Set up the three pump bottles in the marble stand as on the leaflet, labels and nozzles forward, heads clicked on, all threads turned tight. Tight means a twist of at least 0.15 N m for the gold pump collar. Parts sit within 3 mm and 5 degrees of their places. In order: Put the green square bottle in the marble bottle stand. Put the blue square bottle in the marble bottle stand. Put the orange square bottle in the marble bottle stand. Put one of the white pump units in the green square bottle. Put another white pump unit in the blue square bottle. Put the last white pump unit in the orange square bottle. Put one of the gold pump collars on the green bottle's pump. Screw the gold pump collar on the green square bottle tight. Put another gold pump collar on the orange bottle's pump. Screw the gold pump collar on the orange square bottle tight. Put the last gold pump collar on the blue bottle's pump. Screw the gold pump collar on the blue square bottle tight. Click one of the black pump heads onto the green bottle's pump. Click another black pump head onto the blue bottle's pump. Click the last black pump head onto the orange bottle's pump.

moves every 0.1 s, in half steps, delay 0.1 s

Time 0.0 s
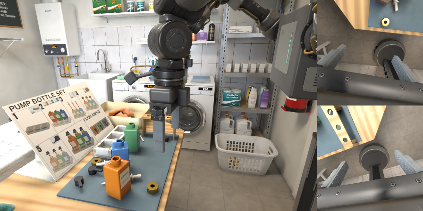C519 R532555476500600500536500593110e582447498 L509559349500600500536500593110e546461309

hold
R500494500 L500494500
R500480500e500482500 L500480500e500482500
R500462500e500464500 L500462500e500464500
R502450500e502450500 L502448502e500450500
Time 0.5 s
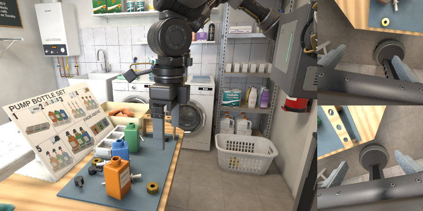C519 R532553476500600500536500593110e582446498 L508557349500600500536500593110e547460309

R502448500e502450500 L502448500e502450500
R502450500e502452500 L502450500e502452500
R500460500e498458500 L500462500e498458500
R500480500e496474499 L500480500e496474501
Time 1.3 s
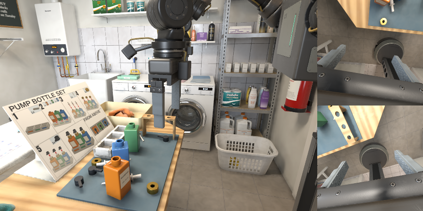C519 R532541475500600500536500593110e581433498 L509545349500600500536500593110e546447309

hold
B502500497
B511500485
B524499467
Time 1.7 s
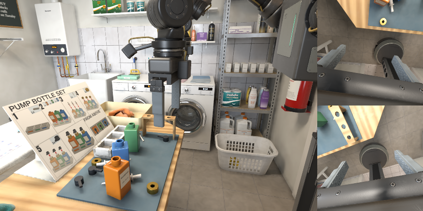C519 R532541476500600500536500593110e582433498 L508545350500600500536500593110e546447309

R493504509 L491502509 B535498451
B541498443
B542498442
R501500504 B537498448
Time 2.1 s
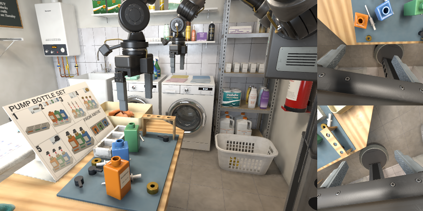C519 R527541500500600500549500587110e580433512 L485545378500600500549500587110e521447329

B527499463
B514500482
R510492487
R506494487 L508498487
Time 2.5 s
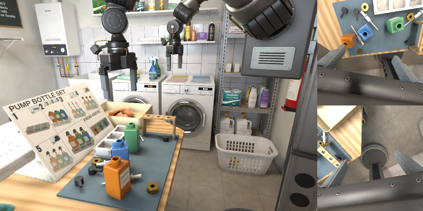C519 R527542516500600499557500582110e581433525 L473545399500600499557501582110e500447350

hold
L498500502
hold
hold
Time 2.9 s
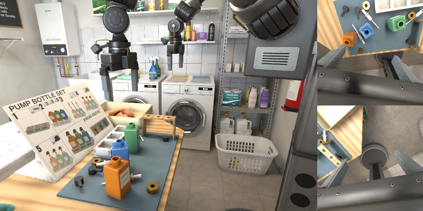C519 R527541514500600500557500582110e581433524 L474545397500600500557500582110e501447349

hold
hold
hold
hold
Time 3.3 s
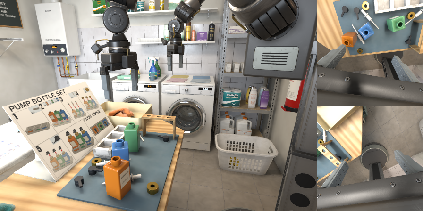C519 R527541514500600500557500582110e581433524 L474545397500600500557500582110e501447349

R516500512500504500500
R539500524500506500500
R567496538500510500500e541488564
R587496544500514500500e555498595
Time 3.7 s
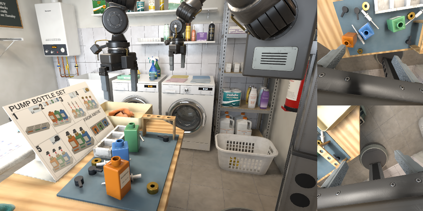C519 R532541517500600500559500580110e583432526 L473545397500600500557500582110e501447349

R596496552500516500500e568508608
R595498554500516500500e572514605
R593496553500516500500e575514595
R594496552500516498500e580520592
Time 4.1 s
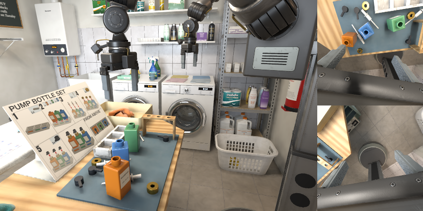C519 R550540527499600500568501574110e596433546 L474545397500600500557500582110e501447349

R596496552500516498500e585526587
R598498552500516498500e589530583
R598496552500516498500e594534578
R596498552500516498500e599532568
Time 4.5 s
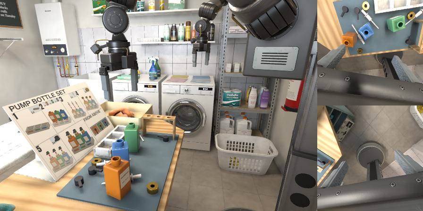C519 R569539537500600500575500566110e613437563 L474545397500600500557500582110e501447349

R596498552500516500500e607540561
R594496552500516500500e608534549
R594496552500516498500e610526538
R592496549500514498500
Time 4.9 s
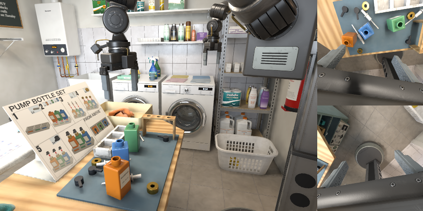C519 R588539547499600500582501557110e634445576 L474545397500600500557500582110e501447349

R575498539500512498500
R554498530500510498500
R530498516
hold
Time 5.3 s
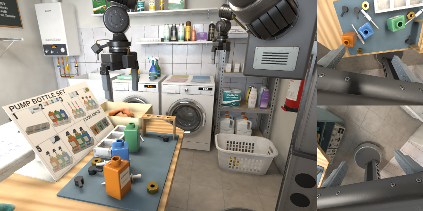C519 R602539554500600500586500550110e653449580 L474545397500600500557500582110e501447349

hold
R498500500
hold
hold
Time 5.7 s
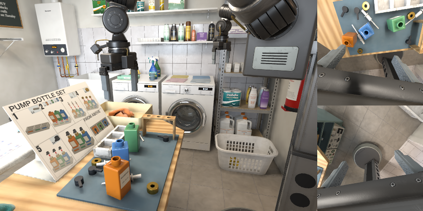C519 R603538554501600500587500550110e655449580 L474545397500600500557500582110e501447349

L501498496
L499498490
L499498482500498500500
L499500476502498502500e513498480
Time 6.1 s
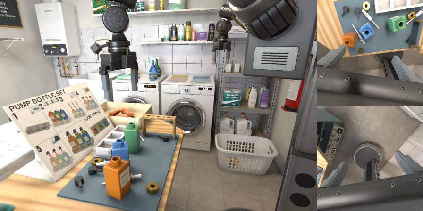C519 R603539555500600500587500550110e655449580 L474545396500600500557500582110e501447348

L500498468502496502500
L501498462502496502500
L502500458502496502500e522506461
L504504454502496502500e524506459
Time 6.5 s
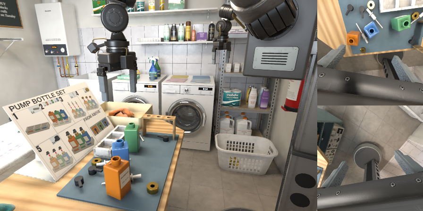C519 R603539555500600500587500550110e655450580 L474544389498600501555500583110e504447343

L509506451504496501500e527510453
L513510451506498501500e530516448
L517516452506498499500e532520446
L523522455506498499500e530530448
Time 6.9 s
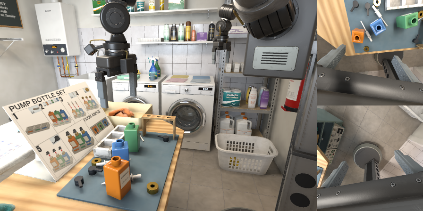C519 R603538555500600500587500550110e655449580 L475546380498600504553498585110e509449333

L526528461508500497500e530538446
L531534468510502497500e529544450
L536540477511504495500e530552448
L540544489513506494500e524560455
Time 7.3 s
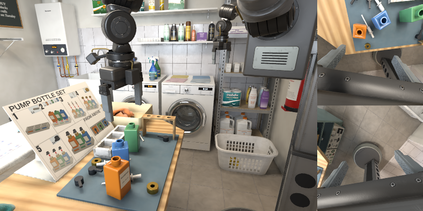C519 R603539555500600500587500550110e655449580 L481552372500599511554491584110e515456322

L542548504515510494500e520566460
L546554517515512494500e515572466
L548556531517516494500e507578477
L550554545517520494500e500580486
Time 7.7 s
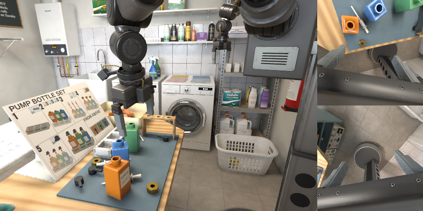C519 R603538555500600500587500550110e655449580 L489562374505598521559480579110e520469314

L550550558519526495500e495584493
L551548570519530495500
L549542580519532497500
L552536588518536499500e468576526
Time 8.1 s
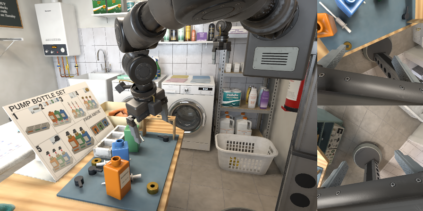C519 R603538554500600500587500550110e655450580 L499572385513594531571469563110e519486312

L550528590518538501500e462566537
L548518592516542502500e455556548
L548514588514546504500e452548554
L547508583513548508500e449536562
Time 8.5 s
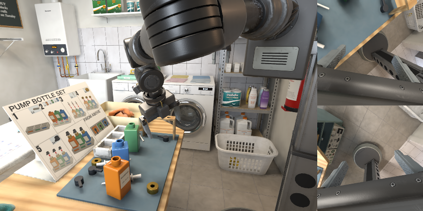C519 R603538555500600500587500550110e655449580 L509577403522590537585463538110e512499319

L544504577511548510500e449524563
L541500570509550511500e446512569
L536496560506550513500e445496575
L529494551504550515500e447484575
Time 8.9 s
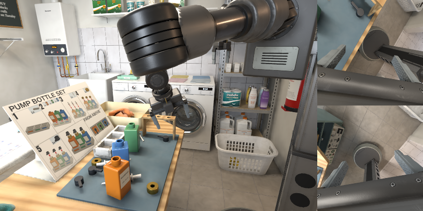C519 R603538555500600500587500550110e655449580 L518578418529589535595468504110e501505332

L523492540502548516500e451474574
L516490529499546518500e458470571
L509490519497544520500e462460569
L505488511495542520500e466452568
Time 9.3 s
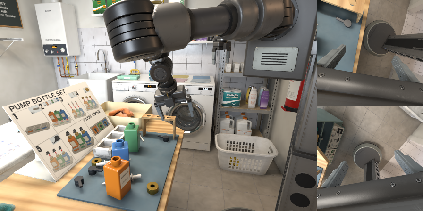C519 R603538555501600500587500550110e655450580 L522577425528592526594479473110e492501347

L497488504495540520500e473450563
L490488499493538521500e478446557
L485488494491534521500e482444556
L481488489491530519500e489444551
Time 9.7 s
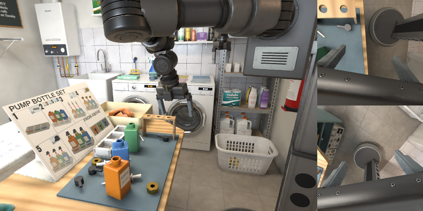C519 R603538555500600500587500550110e655449580 L521574426520597516585491448110e486491359

L480486487491526519500e492444543
L478484485492524517500e497446538
L478486485490522515500e497448536
L478486487490518515500e498454532
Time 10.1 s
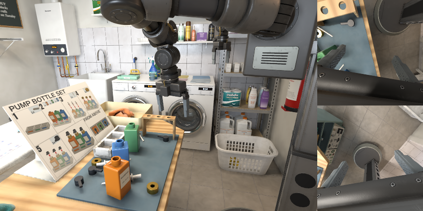C519 R603539555500600500587500550110e655449580 L517572423510599507575497434110e484480368

L480486487492516513500e501460524
L482488487494512511500e503468519
L485490490495510507500e504474517
L491492493495506505500e502482514
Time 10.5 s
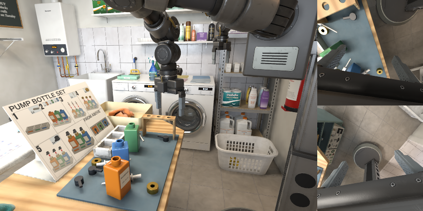C519 R603539555501600500587500550110e655449580 L513569421502600502568500427110e485472373

L495496495497504504500e501488508
L496498497
hold
hold
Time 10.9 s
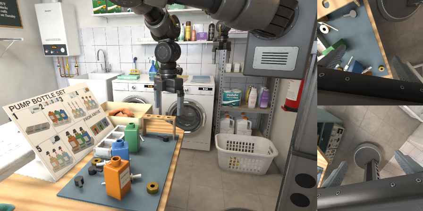C519 R603538555500600500587500550110e655449580 L512568420500600500566500425110e485469375

hold
L483506504500510500468
L460514511500522500500
L435526517500538500500
L416532523500548500500e495534491
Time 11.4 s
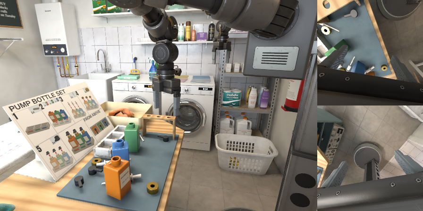C519 R603538555500600500587500550110e655449580 L509569421500600500561500421095e485470374

L404536525500554500500e494540497
L402536525500556502500
L404536525500556502500
L408532525502554502500
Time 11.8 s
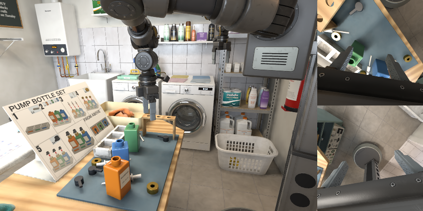C519 R603538555500600500587500550110e655450580 L491576426501600499530499405078e484477374

L425526520502546502500
L441520514500536502500
L469512508
L487504504500506500500
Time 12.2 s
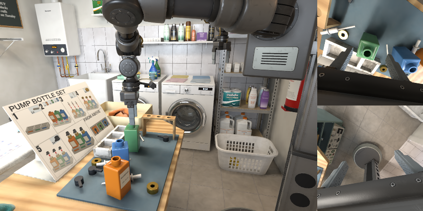C519 R603539555500600500587500550110e655450580 L476582430500600499499499400078e483480379

hold
hold
hold
L500518500
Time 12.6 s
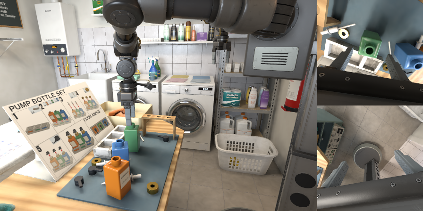C519 R603538555500600500587500550110e655450580 L474582430500600499496499400078e483481380

L500538500502502502500
L502558500e497546504
L502564500e497552506
L500562500e499550510
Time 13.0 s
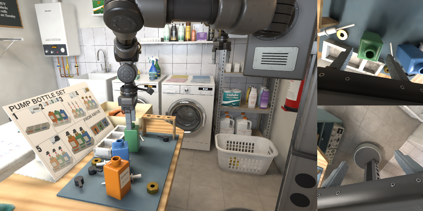C519 R603538555500600500587500550110e655449580 L474589431499600500495500400078e483485381

L500550502
L500530500
hold
hold
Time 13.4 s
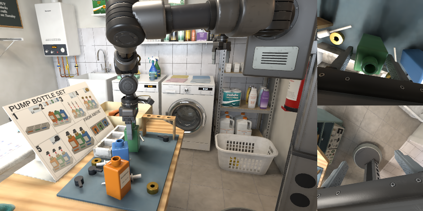C519 R603538555500600500587500550110e655449580 L474599431500600500495500400078e483493382

L502498500500502500465
hold
hold
hold
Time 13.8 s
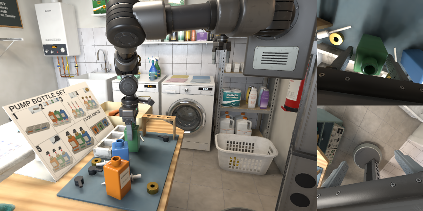C519 R603538555500600500587500550110e655449580 L474599431500600500494500400071e483493382

L500500500
hold
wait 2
L500482500
L498462500
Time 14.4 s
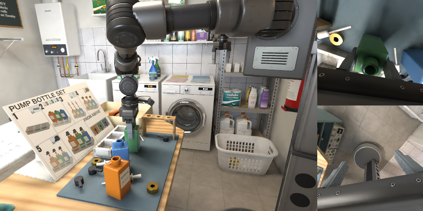C519 R603538555500600500587500550110e655449580 L474599431500600500494500400056e483493382

L491436505502502500500
L481428509500504500500
L454442524500510500500
L430468537498516500500
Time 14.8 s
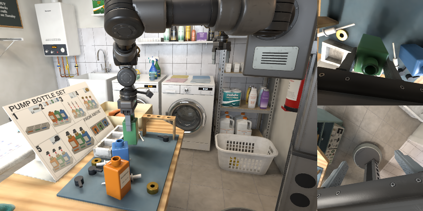C519 R603538555500600500587500550110e655449580 L472588431499600501493501400056e483487380

L415486545498520500500
L417496545500520502500e502498573
L437508534500516502500e502504561
L459514520500510502500
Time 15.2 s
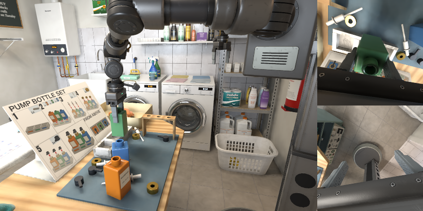C519 R603539555501600500587500550110e655450580 L458584440500600500481500402056e483485392

L481512509
hold
hold
L500500500
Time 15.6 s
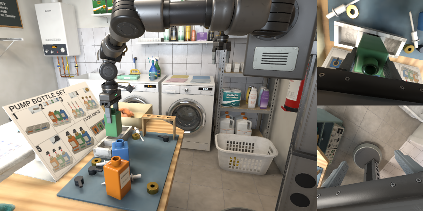C519 R603538555500600500587500550110e655449580 L452586442499600500476500403056e483486398

hold
L500506500
L502518500
L502528500
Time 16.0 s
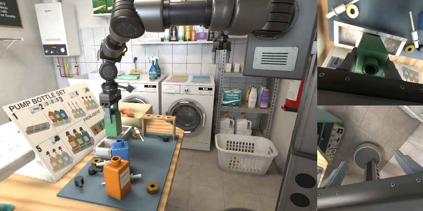C519 R603539555500600500587500550110e655449580 L452587443499600500476500403056e483487398

L500532500
L498530502502502500500
L500530500
L502524500
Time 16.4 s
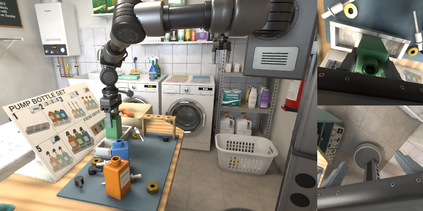C519 R603538555500600500587500550110e655449580 L452593443499600500476500403056e483491400

hold
hold
hold
L500502500500500500510
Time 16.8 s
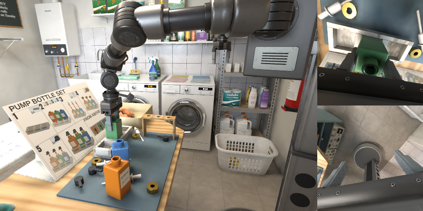C519 R603538555500600500587500550110e655449580 L452595443499600500476500403056e483493400

hold
hold
hold
L500488500
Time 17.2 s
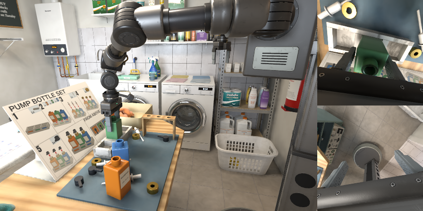C519 R603539555500600500587500550110e655450580 L452596443499600500476500403066e483493400

L500466500
L503440496
L503416492500504500500
L513424467500520498512
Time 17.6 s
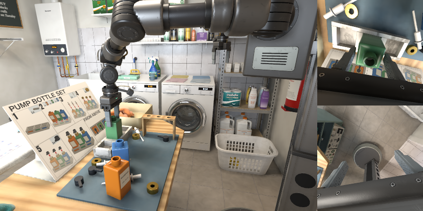C519 R603539555501600500587500550110e655449580 L452588442499600500475500403066e483489398

L524458433500544498500e499464421
L534494404498562498500e500484397
L535506394498568500500e507492396
L535506394500568500500e513502393
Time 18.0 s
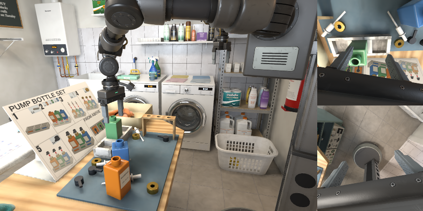C519 R603538555500600500587500550110e655450580 L457580429499600500446500416078e483481384

Re502498498 L539508394500570498500e516506389
L539504396500570498500e524508388
L536504398498568500500e529512397
L533506406498562500500
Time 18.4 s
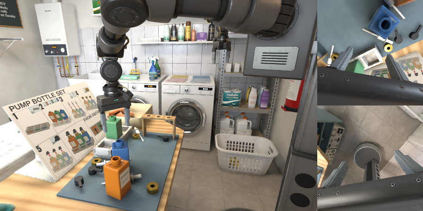C519 R603538555500600500586500550110e655449580 L464582408500600500414500449078e486482362

L527506425500550498500
L517502452500532498500
L509502477500516500500
hold
